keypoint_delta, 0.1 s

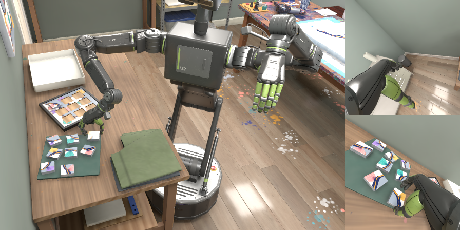R -313 1025 1058, 0 100 -1, -100 0 -8, 57, tips 15 11 124, 24 83 126, 6 83 125, -10 40 66, -22 39 59. L 305 577 785, 0 100 0, 30 0 95, 96, tips 15 12 123, 21 -106 124, 4 -106 125, -13 -107 122, -28 -104 102. Base. Camera 1871, 4 65 76, 100 -6 0

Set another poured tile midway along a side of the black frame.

R501511500504499500495499499t500500500i500500500m500500500r500500500l500500500 L500500500 B500500500
